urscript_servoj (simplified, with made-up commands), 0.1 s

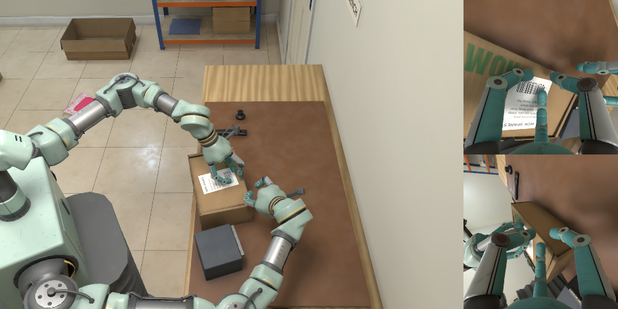R joints 76 30 -68 70 -84 76 -50, 616 -45 122, 4 82 -57, -51 -47 -72, 24, tips 0 -18 146, 19 15 149, -15 9 146. L joints 92 30 -86 98 -123 83 -1, 584 52 119, 33 -32 -89, 61 -65 46, 33, tips 0 26 147, 24 -8 146, -21 -9 145. Torso joints 373. Base. Camera 239 -655 1077, 29 61 -74, 89 -45 -2
right: servoj([1.3209, 0.5316, -1.1950, 1.2293, -1.4579, 1.3339, -0.8771])
right: rq_move(212)
right: set_thumb([0.000, -0.018, 0.146])
right: set_index([0.019, 0.015, 0.149])
right: set_middle([-0.015, 0.009, 0.146])
left: servoj([1.5996, 0.5264, -1.4993, 1.7140, -2.1500, 1.4428, -0.0089])
left: rq_move(195)
left: set_thumb([0.000, 0.026, 0.147])
left: set_index([0.024, -0.008, 0.146])
left: set_middle([-0.021, -0.009, 0.145])
set_torso([0.373])
set_base([0.000, 0.000, 0.0000])

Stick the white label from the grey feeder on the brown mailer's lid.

right: servoj([1.3209, 0.5303, -1.1943, 1.2278, -1.4573, 1.3341, -0.8781])
right: rq_move(218)
right: set_thumb([0.000, -0.017, 0.146])
right: set_index([0.016, 0.009, 0.147])
right: set_middle([-0.015, 0.008, 0.146])
left: servoj([1.6040, 0.5824, -1.4994, 1.8233, -2.1590, 1.4670, 0.0389])
left: rq_move(180)
left: set_index([0.023, -0.017, 0.148])
left: set_middle([-0.026, -0.020, 0.148])
